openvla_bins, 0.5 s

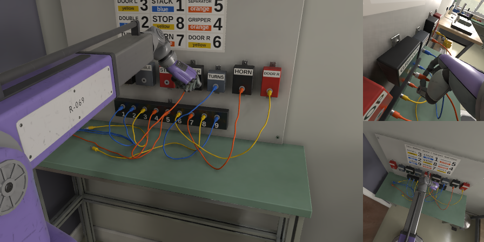R 19 -110 1073, 1 70 72, 96 19 -20, 0, tips 18 36 104, 19 59 103, 7 32 70, -8 29 64, -17 31 56. Base. Camera 1367, -1 -91 -42

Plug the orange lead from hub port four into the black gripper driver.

129 128 128 128 128 128 0 127 124 130 127 131 130 128 128 128 128 128 128 128 128 128 128 128 128
